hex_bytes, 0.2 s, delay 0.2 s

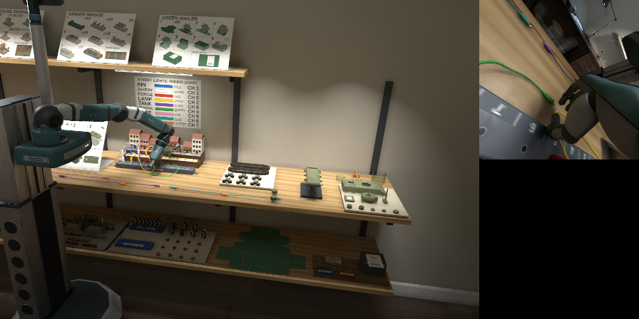R -460 794 1937, -22 97 9, -34 1 -94, 12, tips 18 28 106, 18 66 108, 7 43 74. Base. Camera 822, 1 35 94, 100 -4 0

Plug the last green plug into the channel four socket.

86B8638BA80F7FB836EC57F782A7F38007DA7F9800800800800800800
